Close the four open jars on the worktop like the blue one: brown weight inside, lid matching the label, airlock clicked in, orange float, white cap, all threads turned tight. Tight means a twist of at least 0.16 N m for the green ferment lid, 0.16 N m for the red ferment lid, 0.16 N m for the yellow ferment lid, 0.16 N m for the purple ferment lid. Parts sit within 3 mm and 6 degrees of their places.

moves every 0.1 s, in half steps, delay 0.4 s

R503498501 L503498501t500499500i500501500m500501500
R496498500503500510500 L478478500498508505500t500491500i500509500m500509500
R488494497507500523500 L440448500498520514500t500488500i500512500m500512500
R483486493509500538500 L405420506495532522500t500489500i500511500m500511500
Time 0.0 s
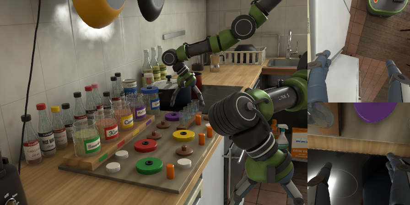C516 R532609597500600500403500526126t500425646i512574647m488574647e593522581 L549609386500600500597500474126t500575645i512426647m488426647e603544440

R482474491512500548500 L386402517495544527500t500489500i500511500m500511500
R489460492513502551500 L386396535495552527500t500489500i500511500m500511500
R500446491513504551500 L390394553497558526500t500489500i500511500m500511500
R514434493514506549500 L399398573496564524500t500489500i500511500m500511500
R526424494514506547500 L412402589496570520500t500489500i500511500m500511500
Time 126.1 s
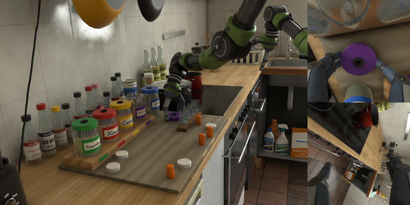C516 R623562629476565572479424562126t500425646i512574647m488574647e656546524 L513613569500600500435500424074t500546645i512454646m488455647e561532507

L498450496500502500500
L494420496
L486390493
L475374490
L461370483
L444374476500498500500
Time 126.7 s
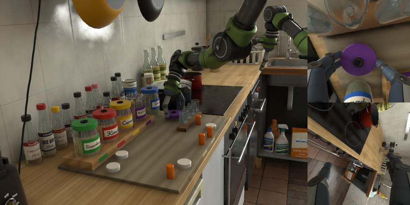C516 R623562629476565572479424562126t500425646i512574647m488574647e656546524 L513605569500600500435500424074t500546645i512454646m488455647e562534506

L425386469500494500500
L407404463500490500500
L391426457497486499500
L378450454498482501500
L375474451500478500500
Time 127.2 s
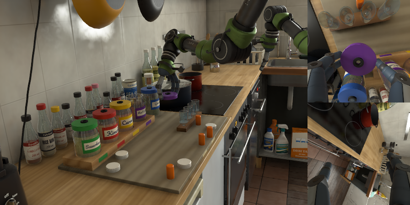C516 R623562629476565572479424562126t500425646i512574647m488574647e656546524 L505583566500600501435500424074t500546645i512454646m488455647e559534504

L375496451500472500500
L393510458500472500500
L424516470500474500500
L456514481500482500500
hold
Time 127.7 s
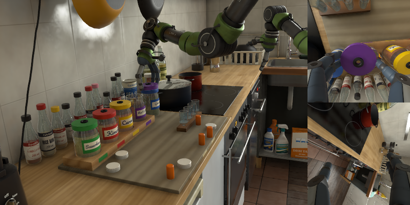C516 R623561629476565572479424562126t500425646i512574647m488574647e656546524 L480574557500600500447500415074t500546645i512454646m488455647e546527506

hold
L500500496501498502500
hold
hold
hold
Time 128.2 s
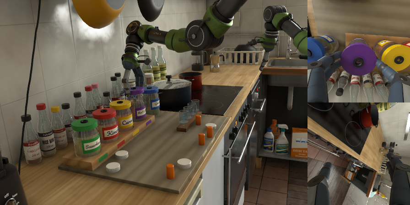C516 R623561629476565572479424562126t500425646i512574647m488574647e656546524 L472576554501600500455500411074t500546645i512454646m488455647e539522507

L502498499
hold
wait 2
L502504499
L502512499
L502524499
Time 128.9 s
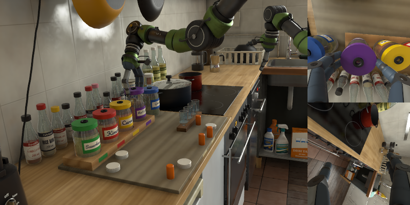C516 R623561629476565572479424562126t500425646i512574647m488574647e656546524 L472576554500600500456500410074t500546645i512454646m488455647e539522507

L502532499
L501532497
L501526497
hold
hold
L503504496
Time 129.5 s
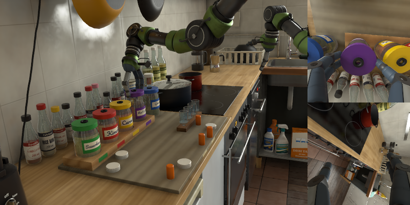C516 R623561629476565572479424562126t500425646i512574647m488574647e656546524 L472580554500600500456500410074t500546645i512454646m488455647e539522507

hold
hold
L501506497498546501500
L502506499498592501500
L504506498498630501500
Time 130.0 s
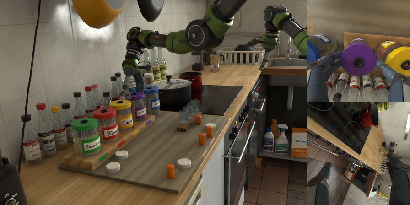C516 R623561629476565572479424562126t500425646i512574647m488574647e656546524 L472582554500600501456500410074t500546645i512455646m488455647e539522507

L503506496500646500500
L503506496498652501500
L501506497499654503500
L503506496501656502500
L501504497502648504500
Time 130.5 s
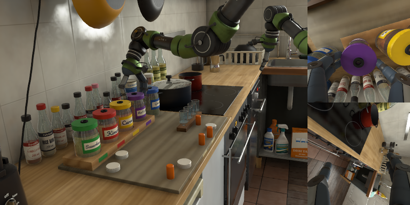C516 R623561629476565572479424562126t500425646i512574647m488574647e656546524 L472583555501600500411501455074t500547645i512455646m488456647e545530501

L501504497502610504500
hold
hold
hold
hold
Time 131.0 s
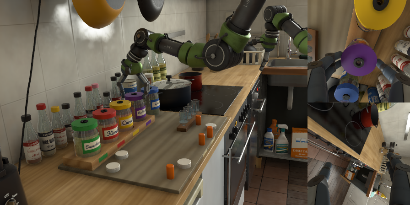C516 R623561629476565572479424562126t500425646i512574647m488574647e656546524 L472583555501600499408501539074t500547645i512455646m488456647e551538490

hold
L501500497t500481499i500515499m500515499
L501496497t500494500i500505500m500505500
Lt500501500i500499500m500499500
L501496497500494500500t500502500i500498500m500498500
L501496497500456500500t500503500i500497500m500497500
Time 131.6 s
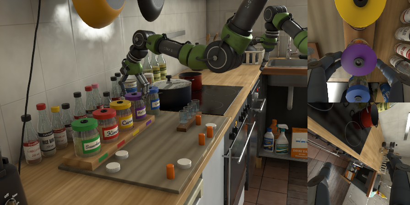C516 R623561629476565572479424562126t500425646i512574647m488574647e656546524 L472583555500600500413500550075t500547645i512455646m488455647e551538489

L501498497500412500500t500504500i500496500m500496500
L502498499500374500500t500504500i500495500m500495500
L502498499501356502500
L500496500499348503500
L499496498499346503500
L499496498497346504500
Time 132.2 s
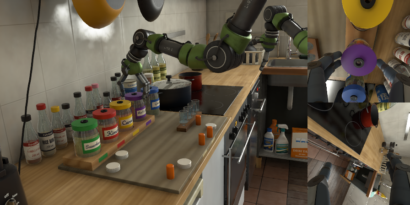C516 R623561629476565572479424562126t500425646i512574647m488574647e656546524 L472582554501600500404501526083t500552645i512451646m488451647e551537492

L499496498497354504500
L498496496497392504500t500500501
L500496496
hold
Lt500499500
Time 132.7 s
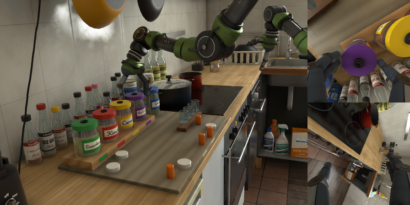C516 R623561629476565572479424562126t500425646i512574647m488574647e656546524 L472583554501600501433501426088t500554645i512448646m488448647e543527504

hold
hold
Lt500497500i500505500m500504500
Lt500495500m500505500
Li500506500m500505500
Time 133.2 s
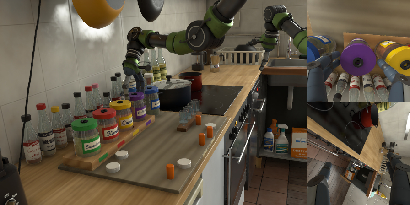C516 R623561629476565572479424562126t500425646i512574647m488574647e656546524 L472582554500600500455500411088t500553646i512448646m488448647e539523507

Lt500495500i500506500m500505500
Lt500495500i500501500m500501500
Lt500499500i500501500m500501500
Lt500491500i500508500m500507500
Lt500482498i500515499m500515499
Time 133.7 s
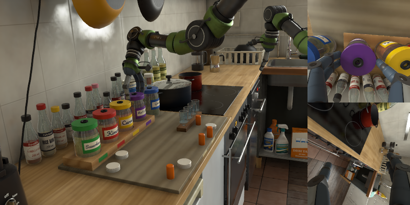C516 R623561629476565572479424562126t500425646i512574647m488574647e656546524 L472582554500600500455500411076t500546646i512453646m488453646e539523507

L501498497500506500500t500477497i500520499m500519499
L502502499500544500500
L502506499500588500500t500477496i500521498m500521498
L502508499500626500500
L502506499500644500500m500520498
L502506499500652500500
L502506499501654502500
L502504499501654502500
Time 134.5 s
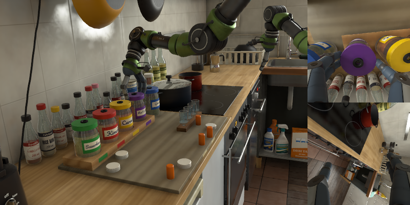C516 R623561629476565572479424562126t500425646i512574647m488574647e656546524 L472583554500600500428500431074t500546645i512455646m488454646e543528503

L502504499502648504500
L502504499502610504500
hold
hold
hold
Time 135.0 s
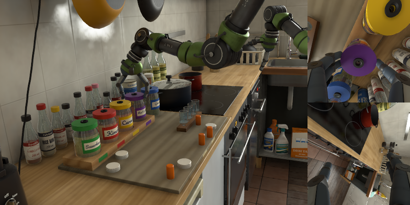C516 R623561629476565572479424562126t500425646i512574647m488574647e656546524 L472583554501600499403501524074t500546645i512455646m488455646e551537491

hold
hold
L502500499t500481498i500514499m500514499
L502496499t500494500i500505500m500505500
Lt500501500i500499500m500499500
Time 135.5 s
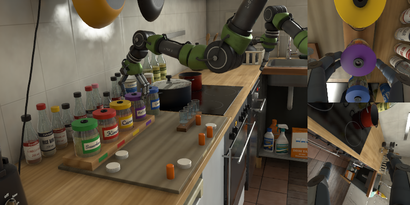C516 R623561629476565572479424562126t500425646i512574647m488574647e656546524 L472583554500600499413500550074t500546645i512455646m488455646e551538489

L502496499502494499500t500502500i500498500m500498500
L504496498500456500500t500503500i500497500m500497500
L504498498500410500500t500504500i500496500m500496500
L504498498500374500500t500505500i500495500m500495500
L502498499501356502500m500497500
L499496498499350503500t500501501i500498500
L497496499499346503500
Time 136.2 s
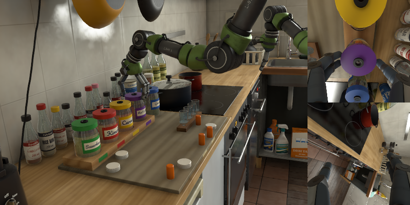C516 R623561629476565572479424562126t500425646i512574647m488574647e656546524 L472583554500600500409501541081t500550645i512452646m488451646e551538490

L497496499499346503500
L499496498497354504500
L500496496496392502500
L500496496496436502500
hold
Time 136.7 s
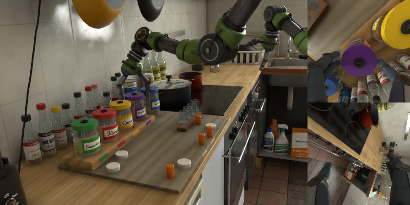C516 R623561629476565572479424562126t500425646i512574647m488574647e656546524 L472583554501600501414501450088t500553645i512448646m488448646e545530501

hold
hold
hold
Lt500496500i500505500m500505500
Lt500495500i500506500m500506500
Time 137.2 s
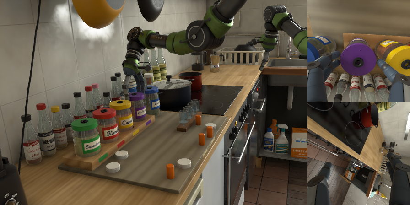C516 R623561629476565572479424562126t500425646i512574647m488574647e656546524 L472583554500600499455499411088t500553646i512448646m488448646e539522507

Lt500495500i500506500m500506500
Lt500495500i500506500m500501500
Lt500495500i500501500
Lt500496500i500503500m500504500
Lt500488499i500510500m500511500
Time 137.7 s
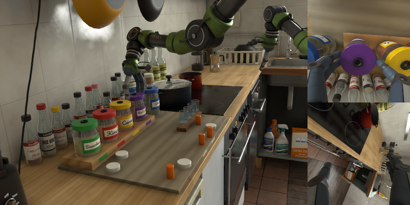C516 R623561629476565572479424562126t500425646i512574647m488574647e656546524 L472583554500600499456499410079t500549646i512452646m488452646e539522507

Lt500480497i500518499m500518499
L501498497500508500500t500477497i500520499m500520499
L502502499502546499500t500477496i500521498m500521498
L502506499502590499500t500477497
L502508499500626500500
L502506499501644502500
L502506499501652502500
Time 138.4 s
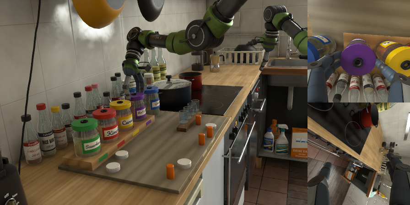C516 R623561629476565572479424562126t500425646i512574647m488574647e656546524 L472583554500600500446500416074t500545645i512454646m488454646e540523507

L504506498501654502500
L504506498501654502500
L504504498501646502500
L502504499502608504500
L502504499501564502500
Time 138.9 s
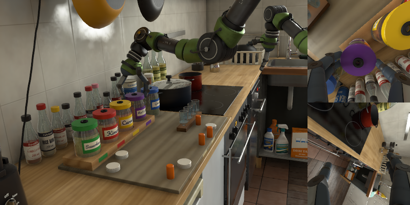C516 R623561629476565572479424562126t500425646i512574647m488574647e656546524 L472583554501600500401501484074t500546645i512455646m488454646e549534495

hold
hold
L502504499502504499500
hold
hold
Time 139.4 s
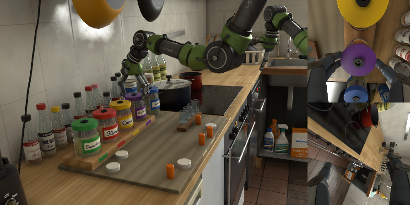C516 R623561629476565572479424562126t500425646i512574647m488574647e656546524 L472583555499600499413500549074t500546645i512455646m488454646e551538489

hold
L503500496t500482498i500515499m500515499
L504496498t500494500i500505500m500505500
Lt500501500i500499500m500499500
L502496499500492500500t500502500i500498500m500498500
L503498496500454500500t500503500i500497500m500497500
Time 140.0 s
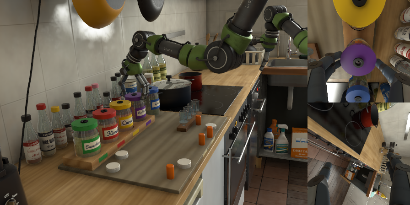C516 R623561629476565572479424562126t500425646i512574647m488574647e656546524 L472583555500600500414500550074t500546645i512455646m488454646e551538488

L503498496500410500500t500503500i500496500m500496500
L501498497500374500500t500505500i500495500m500496500
L500498500498356501500t500505500
L500498500499350503500t500502500i500498500
L498496501499346503500
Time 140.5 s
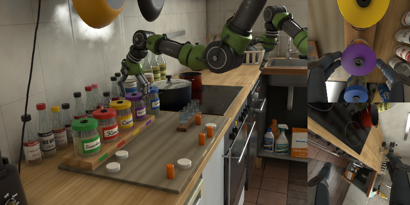C516 R623561629476565572479424562126t500425646i512574647m488574647e656546524 L472583554501600500404501526083t500551645i512451646m488450646e551538490

L499496498499346503500
L498496496497354504500
L500496496496392502500
L500496496496436502500
hold
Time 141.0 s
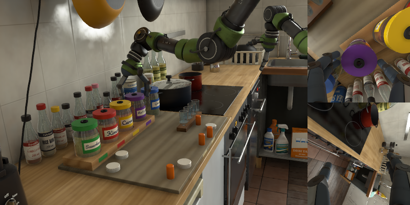C516 R623562629476565572479424562126t500425646i512574647m488574647e656546524 L472583555501600501426501433088t500554645i512448646m488448646e545530501

hold
hold
hold
Lt500494500i500504500m500505500
Li500505500m500506500
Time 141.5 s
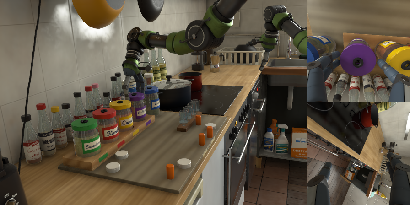C516 R623561629476565572479424562126t500425646i512574647m488574647e656546524 L472583554500600499456499410088t500554645i512448646m488448646e539522507

Lt500494500i500505500m500506500
Lt500494500i500505500m500501500
Lt500494500i500505500
Li500504500m500505500
Lt500487500i500510500m500512500
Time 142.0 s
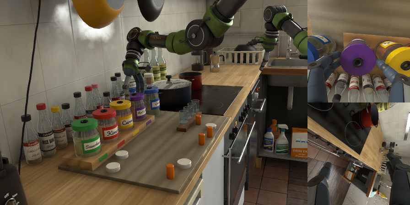C516 R623561629476565572479424562126t500425646i512574647m488574647e656546524 L472583554500600499456499410079t500548645i512452646m488452646e539522507

Lt500478498i500517499m500519499
L502500499500508500500t500477497i500519499m500520499
L502510499502546499500t500476496i500520498m500521498
L502520499502590499500
L502522499502626499500
L502522499500644500500
L504520498498652501500
L504520498499654503500
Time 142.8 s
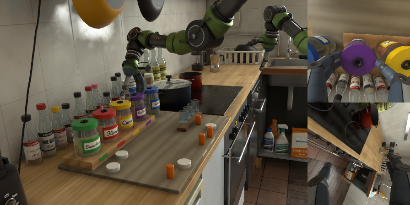C516 R623561629476565572479424562126t500425646i512574647m488574647e656546524 L472583554500600500441500419074t500545645i512454646m488454646e541525505

L504518498501656502500
L504518498501648502500
L501516497501610502500
hold
hold
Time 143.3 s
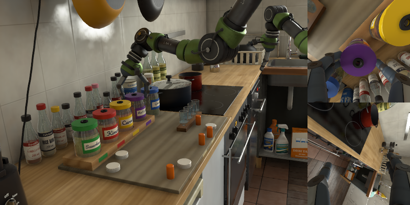C516 R624561629476565572479424562126t500425646i512574647m488574647e656546524 L472584555501600500400501494074t500546644i512455646m488455646e550536493

hold
L503516496
hold
Lt500482499i500514500m500515500
L503508496t500494500i500505500m500505500
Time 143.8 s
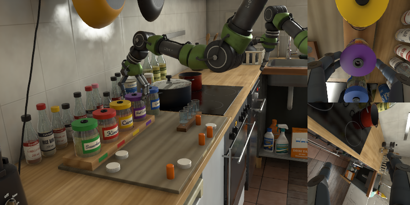C516 R624561629476565572479424562126t500425646i512574647m488574647e656546524 L472584555500600500412500548074t500545644i512454646m488454646e551538489

L503500496t500501500i500499500m500499500
L503498496t500502500i500498500m500498500
L503496496t500503500i500497500m500497500
L503484496t500504500i500496500m500496500
L503472496t500509500i500493500m500492500
L504464498t500506501i500495501m500495501
L502462499
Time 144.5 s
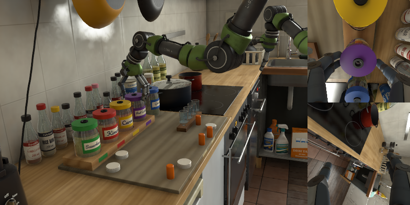C516 R623562629476565572479424562126t500425646i512574647m488574647e656546524 L472584555500600500413500549079t500548644i512452646m488451646e551538489

L502472499
Lm500501500
hold
hold
hold
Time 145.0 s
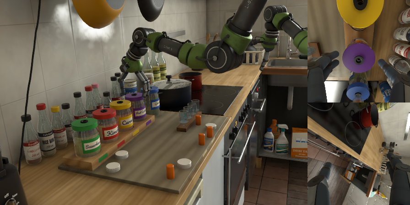C516 R623561629476565572479424562126t500425646i512574647m488574647e656546524 L472578554500600500413500550093t500555645i512445647m488445647e551538489

Lt500491500i500507500m500508500
Lt500487500i500511500m500512500
Lt500488500i500511500m500512500
Lt500488500i500511500m500512500
Lt500488500i500511500m500512500
Lt500494500i500512500m500510500
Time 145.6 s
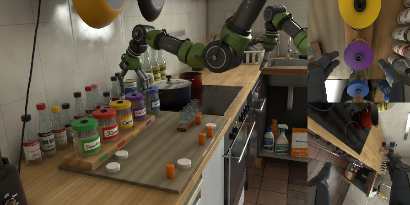C516 R623561629476565572479424562126t500425646i512574647m488574647e656546524 L472577554500600500413500550079t500548645i512451647m488452647e551538489

Lt500495500i500505500m500505500
Lt500497500i500505500m500503500
Lt500494499i500504499m500504499
Lt500498500i500503500m500502500
L506492499i500501500
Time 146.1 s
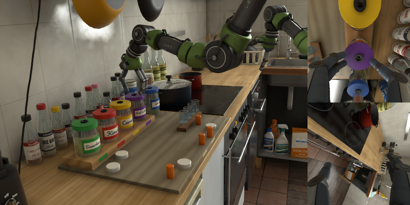C516 R623561629476565572479424562126t500425646i512574647m488574647e656546524 L472578555500600500413500550051t500535645i512466647m488467647e551538489

L515480499500496500500
L540474501500490500500
L577476503500484500500
L614488506500478500500
L636502506500476500500
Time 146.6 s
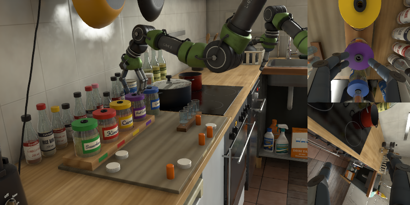C516 R623561629476565572479424562126t500425646i512574647m488574647e656546524 L472577555500600500413500550044t500531645i512470647m488470647e551538489

L646514508500476500500
L647524507500476500500
L647534507500476500500
L645540506499476498500
L642544505501476497500
